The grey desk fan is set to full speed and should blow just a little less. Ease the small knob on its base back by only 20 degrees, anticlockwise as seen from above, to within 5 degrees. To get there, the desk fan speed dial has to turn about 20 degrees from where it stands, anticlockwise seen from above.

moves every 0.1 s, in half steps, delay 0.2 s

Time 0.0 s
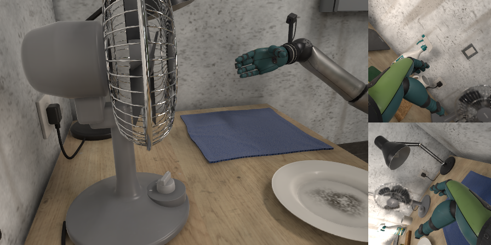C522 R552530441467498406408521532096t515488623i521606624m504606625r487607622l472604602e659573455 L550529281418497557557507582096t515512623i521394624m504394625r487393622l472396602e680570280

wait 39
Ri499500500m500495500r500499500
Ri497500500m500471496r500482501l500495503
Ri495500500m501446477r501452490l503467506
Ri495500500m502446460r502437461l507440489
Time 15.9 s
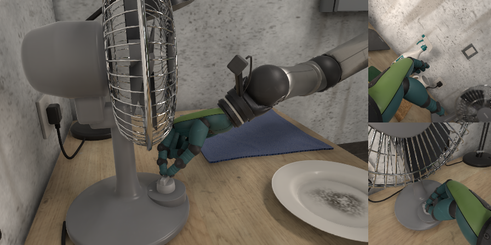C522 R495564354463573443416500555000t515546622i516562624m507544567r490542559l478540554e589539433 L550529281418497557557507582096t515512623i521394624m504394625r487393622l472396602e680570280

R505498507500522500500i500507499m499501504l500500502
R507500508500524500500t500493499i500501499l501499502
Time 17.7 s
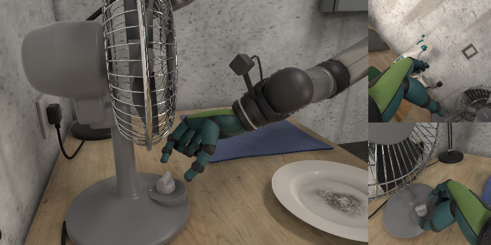C522 R498563358445573459440500580038t515511624i515583625m506544574r490540566l479539560e590541424 L550529281418497557557507582096t515512623i521394624m504394625r487393622l472396602e680570280

R491512495t500505500i500495500
R488516493
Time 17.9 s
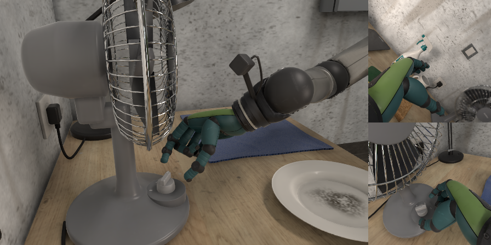C522 R498563358445573459440500580038t515511624i515583625m506544574r490540566l479539560e590541424 L550529281418497557557507582096t515512623i521394624m504394625r487393622l472396602e680570280

R486518489i500495500
R486520489500502500500t500504500i500495500e494490482
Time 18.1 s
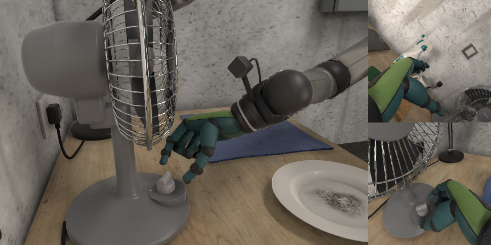C522 R497564357446573459440500580036t515512624i515582625m506544574r490540566l479539560e590541423 L550529281418497557557507582096t515512623i521394624m504394625r487393622l472396602e680570280

R486518489i500495500e491486485
R489514494t500503500i500495500e491486493
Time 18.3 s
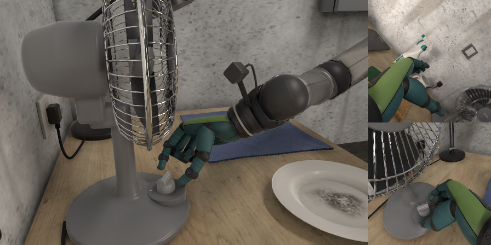C522 R495566356445573459440500580031t515515624i515578625m506544574r490540566l479539560e590541422 L550529281418497557557507582096t515512623i521394624m504394625r487393622l472396602e680570280

R494508495t500503500i500495500e492488497
Rt500504500i500495500
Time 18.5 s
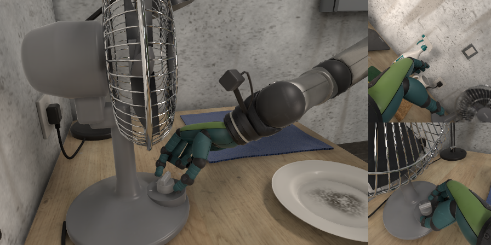C522 R494568355445573460441500581028t515517624i515575625m506544574r490540566l479539560e589539420 L550529281418497557557507582096t515512623i521394624m504394625r487393622l472396602e680570280

Ri500495500
Rt500504500i500495500
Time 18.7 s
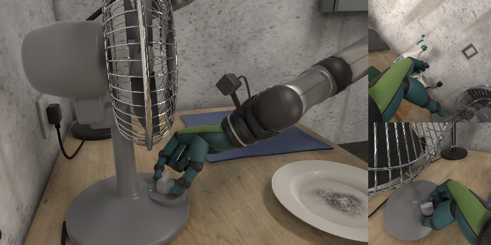C522 R493569354445573460441500581025t515518624i515573626m506544574r490540566l479539560e588538420 L550529281418497557557507582096t515512623i521394624m504394625r487393622l472396602e680570280

Rt500504500i500495500
Ri500494500
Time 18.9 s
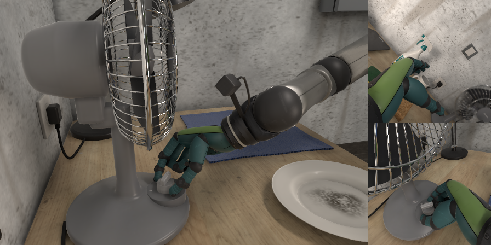C522 R493569354445573460441500581021t515521624i515570626m506544574r490540566l479539560e588538420 L550529281418497557557507582096t515512623i521394624m504394625r487393622l472396602e680570280

Rt500504500i500499499
hold
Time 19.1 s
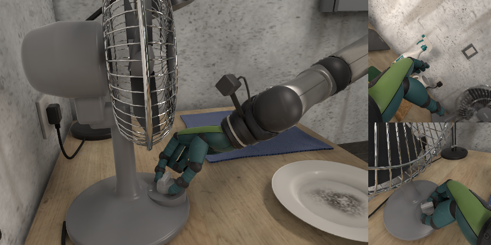C522 R493569354445573460441500581018t516523624i515568626m506544574r490540566l479539560e588538420 L550529281418497557557507582096t515512623i521394624m504394625r487393622l472396602e680570280

Rt500504499i501493498
Rt501512497i502484496m500500497r500500497l500500498
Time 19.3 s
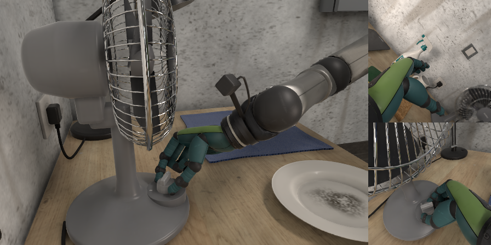C522 R493569355445573460441500581016t516524624i515567626m506544574r490540566l479539560e588538420 L550529281418497557557507582096t515512623i521394624m504394625r487393622l472396602e680570280

R500500500500498500500t501519495i503476493l500500497
R500500500500490500500t501521494i503476492m500500497r500500497
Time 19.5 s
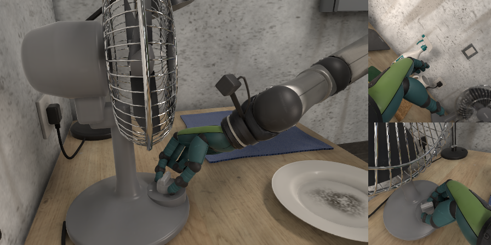C522 R493569354445573460441500581016t516525624i515567625m506544574r490540566l479539560e588538420 L550529281418497557557507582096t515512623i521394624m504394625r487393622l472396602e680570280

R500500500500482500500m500500497r500500497l501500497
R500500500500474500500m500500497r500500497
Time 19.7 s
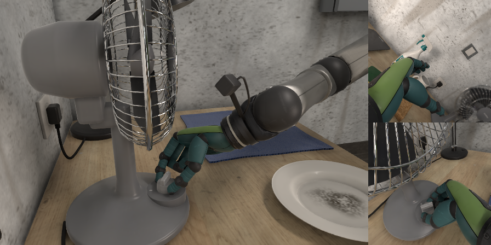C522 R493569355445573460441500580014t516525624i515565625m506544572r490540564l479539558e588538420 L550529281418497557557507582096t515512623i521394624m504394625r487393622l472396602e680570280

R499500502500470500500m500500497r500500497l501501498
R499500502498468499500m500500497r500500497l500500498
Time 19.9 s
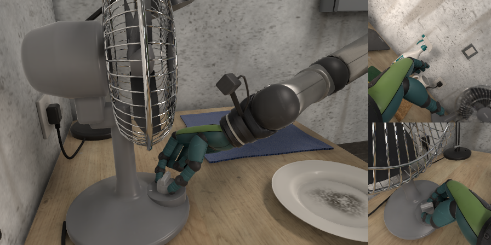C522 R493569355448573457436500577014t516526624i515564625m506544571r490540563l479539557e588538423 L550529281418497557557507582096t515512623i521394624m504394625r487393622l472396602e680570280

R499500502498470499500
R500500500500476500500t501521493m500500497r500501497l500500498
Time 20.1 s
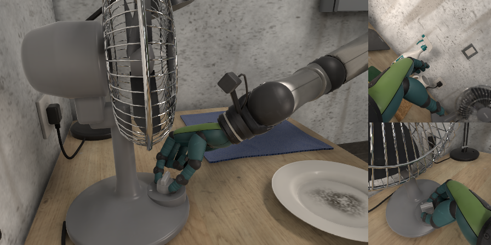C522 R493569355453573451428499569014t516525624i515564625m506544569r490540561l479539555e588538427 L550529281418497557557507582096t515512623i521394624m504394625r487393622l472396602e680570280

R500500500500484500500
Rm500500497l500501498
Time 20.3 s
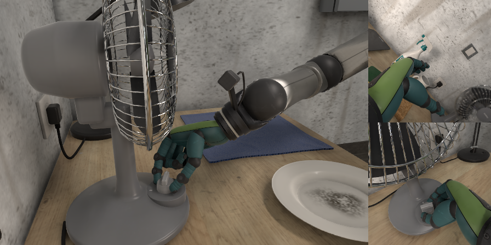C522 R493569355459573446421500561014t516526624i515565625m506544567r490540559l479539554e588538430 L550529281418497557557507582096t515512623i521394624m504394625r487393622l472396602e680570280

hold
Rt501521494m500501498r499501499l500501499
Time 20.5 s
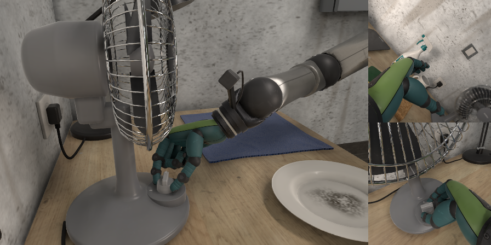C522 R493569355462573444417500556014t516526624i515565625m506544565r490540558l479540553e588537432 L550529281418497557557507582096t515512623i521394624m504394625r487393622l472396602e680570280

hold
hold
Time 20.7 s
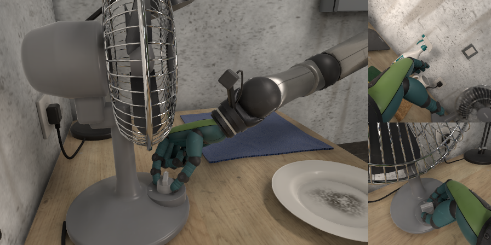C522 R493569355463573443417500555014t516526624i515565625m506544564r490541557l479540552e588537432 L550529281418497557557507582096t515512623i521394624m504394625r487393622l472396602e680570280

Rr500501499l500501499
hold
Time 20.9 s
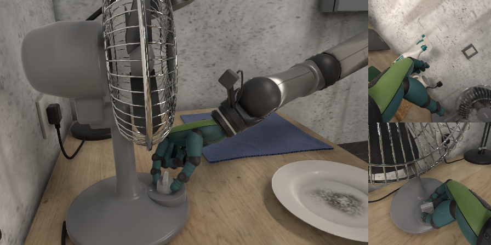C522 R493569355463573443417500555014t516526624i515565625m506545563r490541557l478541551e588537432 L550529281418497557557507582096t515512623i521394624m504394625r487393622l472396602e680570280

hold
hold
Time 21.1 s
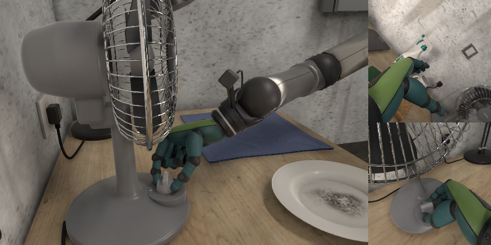C522 R493569355463573443417500555014t516526624i515565625m506545563r490542557l478541551e588537432 L550529281418497557557507582096t515512623i521394624m504394625r487393622l472396602e680570280

hold
hold
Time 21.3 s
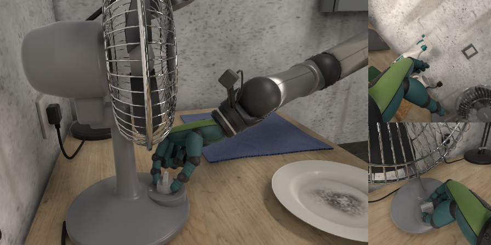C522 R493569355463573443417500555014t516526624i515565625m506545563r490542556l478542551e588537432 L550529281418497557557507582096t515512623i521394624m504394625r487393622l472396602e680570280

R502498501t500513497i502486496r500501500
Rt500502500i500497500r500501500
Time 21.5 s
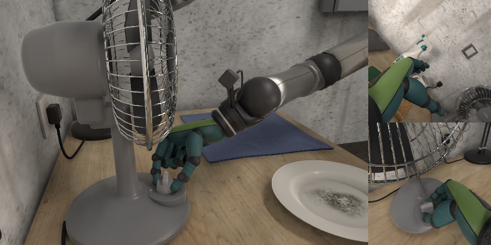C522 R493569355463573443417500555014t516526624i515565625m506545563r490542556l478542551e588537432 L550529281418497557557507582096t515512623i521394624m504394625r487393622l472396602e680570280

R501496498t500499500i500501500r500499500
R502494501t500499500i500501500r500499500
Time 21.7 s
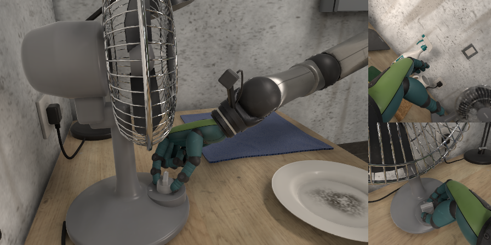C522 R493569355463573443416500555014t516526624i515565625m506545563r490542556l478542551e588537433 L550529281418497557557507582096t515512623i521394624m504394625r487393622l472396602e680570280

R503492505t500498499i500501499e496492512
R507486511t500497500i500501500
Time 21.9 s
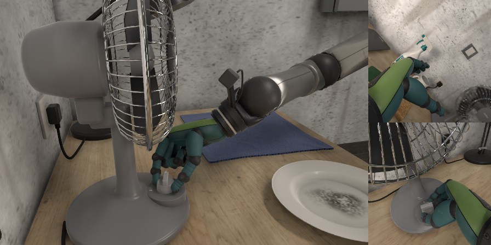C522 R493569355463573443417500555016t515525624i515567626m506545563r490543556l478542551e588537433 L550529281418497557557507582096t515512623i521394624m504394625r487393622l472396602e680570280

R515474520t500493500i500508500m500499503r500499502l500499502
R525464530t500488501i500513500m500500506r500499503l501498505
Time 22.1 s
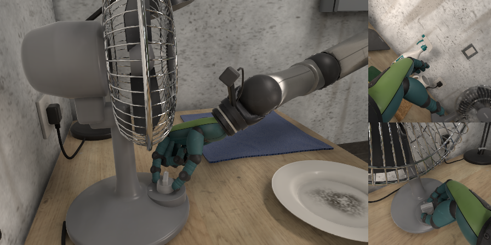C522 R493568355463573443417500555017t515524624i515568626m506545563r490542556l478542551e588537433 L550529281418497557557507582096t515512623i521394624m504394625r487393622l472396602e680570280

R539456538t500491500m500500506r500499508l500499504
R549454541t500494500m500500506l500499503
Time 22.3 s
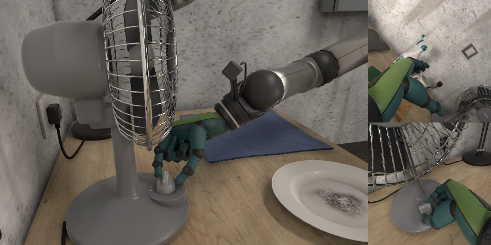C522 R495565357463573443417500555021t515522624i515570626m506545563r490541556l478541551e588536436 L550529281418497557557507582096t515512623i521394624m504394625r487393622l472396602e680570280

R555456541m500499505l501498503
R556460539501498498500i500501500m500499505r500500502l501498503e517492559
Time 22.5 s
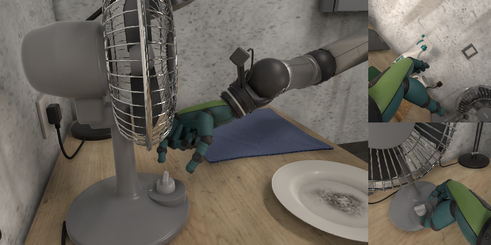C522 R499561361463573443417500555033t515514625i515579626m506545568r490540560l478540554e590536442 L550529281418497557557507582096t515512623i521394624m504394625r487393622l472396602e680570280

R546472529r500500502e512492546
R532482518l500500502e510496529
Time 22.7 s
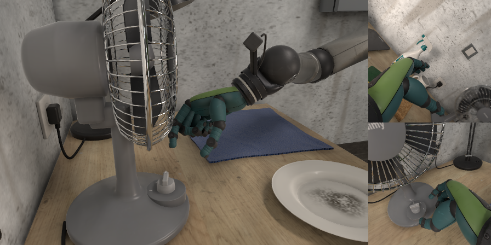C522 R504556365462573443417500555035t515513624i515581625m506544571r490540564l478539556e592536448 L550529281418497557557507582096t515512623i521394624m504394625r487393622l472396602e680569280

R519492508e506500515
Rl500501501
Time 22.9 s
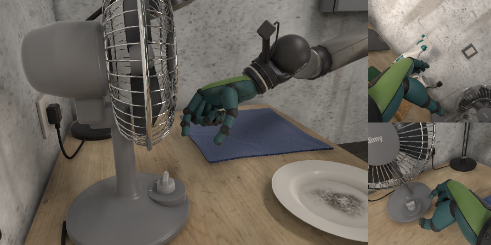C522 R510552369463574443416500555035t515512624i515581625m506543574r490540565l479538558e593535454 L550529281418497557557507582096t515512623i521394624m504394625r487393622l472396602e680569280

Rl500501501
hold
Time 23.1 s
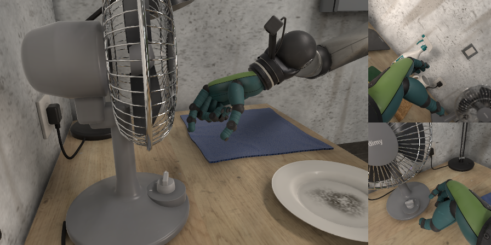C522 R512551370463574443416500555035t515512624i515581625m506543574r490540566l479538559e594535455 L550529281418497557557507582096t515512623i521394624m504394625r487393622l472396602e680570280

hold
hold
